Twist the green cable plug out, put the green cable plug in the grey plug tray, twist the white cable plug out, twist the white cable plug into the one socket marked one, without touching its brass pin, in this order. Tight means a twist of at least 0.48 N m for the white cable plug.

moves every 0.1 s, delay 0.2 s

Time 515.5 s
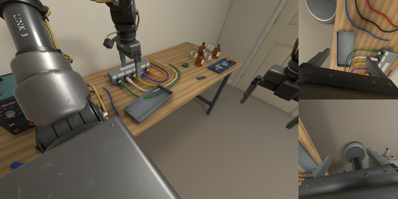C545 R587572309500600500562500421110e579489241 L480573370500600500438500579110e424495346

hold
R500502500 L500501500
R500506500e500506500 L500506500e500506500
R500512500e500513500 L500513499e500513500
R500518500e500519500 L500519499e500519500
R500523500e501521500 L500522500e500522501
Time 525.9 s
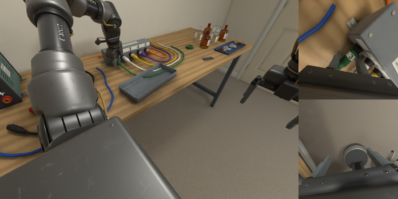C545 R587572309500600500562500421110e579489241 L449596431492596527529477593042e433506359

L501499500500495499500
L500499500500493499500
L500499501501492499500
L500499501502491499500
L500499501503491499500
L501499501504491498500
L501499501505491497500
L501499501505491497500
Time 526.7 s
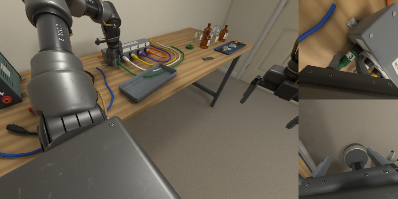C545 R587572309500600500562500421110e579489241 L449596431492596527527476593043e432506358

L500499501505491497500
L500499501505492497500
L500499501505492497500
L501499501504492497500
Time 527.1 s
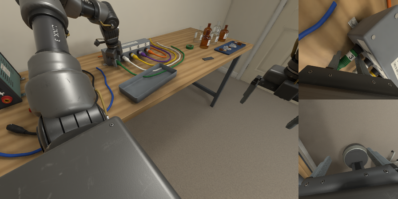C545 R587572309500600500562500421110e579489241 L449596432496595530525472593044e428507357

L501499501504493497500
L501499501504493497500
hold
hold
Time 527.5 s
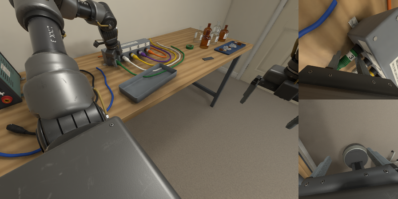C545 R587572309500600500562500421110e579489241 L450596432498594533523468592045e425507356

L500499501501497499524
L500499501500500500500
hold
L500500500499497501500
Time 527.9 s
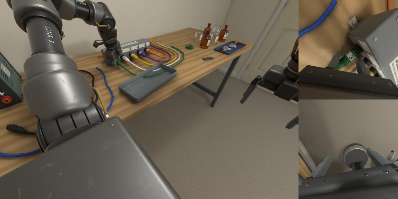C544 R587572309500600500562500421110e578489241 L449596432499594534524468591051e425508356

L500500498497494504500
L500500496494492509505
L501500496491491511500
L502500496491490511500
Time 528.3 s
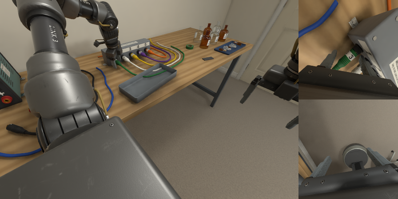C544 R587572309500600500562500421110e579489241 L450596431491595529520473594074e432506358

L501501496491490511500
L500500496491491511500
L501500497491491511500
L502500497492491510500
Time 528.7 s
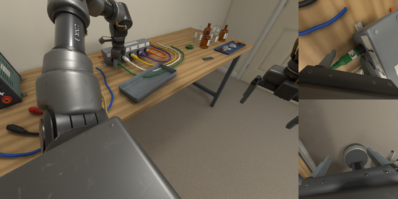C545 R587572309500600500562500421110e578489241 L450596430472595513509489599074e451506364

L502500498495495506500
hold
hold
L499499499500500500460
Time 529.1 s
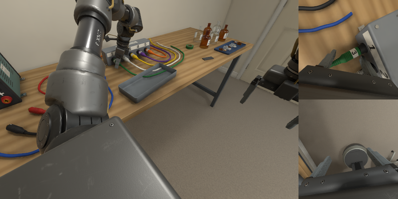C545 R587572309500600500562500421110e578489241 L450597429463593503502497600074e463510367

L500500500500500500460
L500500500500500500460
L500500500500500500460
L500499501501499500460
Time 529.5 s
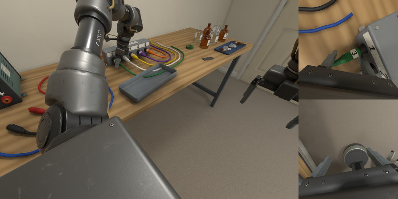C544 R587572309500600500562500421110e578489241 L450597429463593503502498600059e463510367

L499499501501498500460
L500499501501498500490
L500499501501498501490
L500499501501497501490
